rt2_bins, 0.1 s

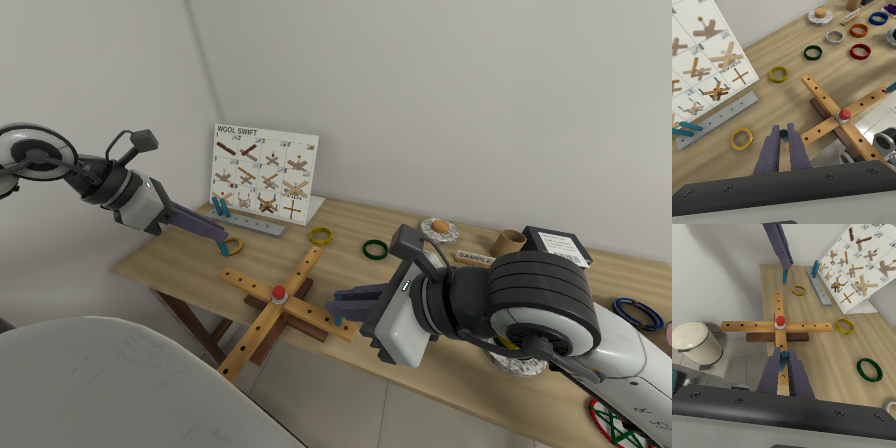R 321 150 163, 5 72 -69, 100 -6 0, 14. L 318 447 184, 54 -16 -83, -29 -96 0, 14. Base. Head 31 39. Camera 143 45 499, 66 41 -63, 52 -85 0

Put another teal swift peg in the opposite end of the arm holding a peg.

0 128 128 128 128 128 128 254 126 124 124 129 128 124 255 128 128 128 128 128
